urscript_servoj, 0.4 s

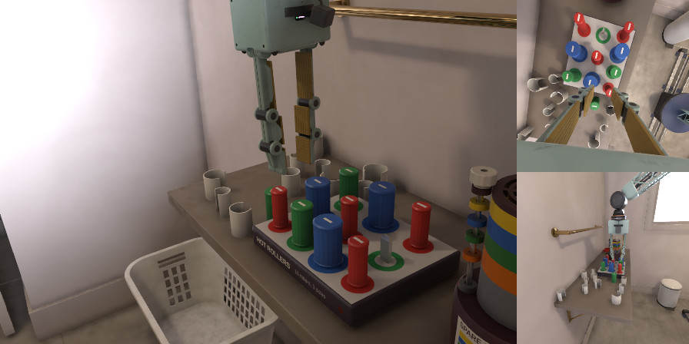R joints 10 56 65 -3 58 75, 1008 -183 167, 0 -5 -100, -99 -13 0, 46. Torso joints 153. Camera 635 -748 439, 44 80 -41, 86 -51 -7
servoj([0.1675, 0.9770, 1.1330, -0.0610, 1.0190, 1.3089])
rq_move(189)
set_torso([0.153])

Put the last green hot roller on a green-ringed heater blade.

servoj([0.1121, 1.0069, 1.1465, -0.0102, 0.9831, 1.3680])
